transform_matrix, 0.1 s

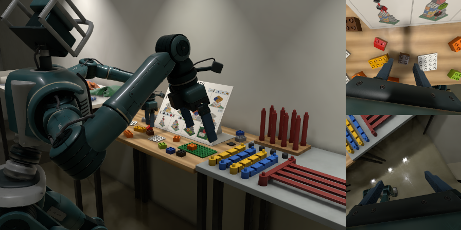R 348 -470 321, 34 0 -94, 0 -100 0, 110. L 514 411 62, 1 0 -100, 6 -100 0, 53. Base. Camera -17 -1174 584, 37 89 -28, 92 -39 -1
right matrix: 0.942 -0.001 0.335 0.348 0.000 -1.000 -0.003 -0.470 0.335 0.003 -0.942 0.321; gripper: 0.110
left matrix: 0.998 0.058 0.010 0.514 0.058 -0.998 -0.002 0.411 0.010 0.003 -1.000 0.062; gripper: 0.053
base: 0.000 0.000 0.000

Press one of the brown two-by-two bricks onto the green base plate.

left matrix: 0.998 0.058 0.010 0.515 0.058 -0.998 -0.002 0.409 0.010 0.003 -1.000 0.062
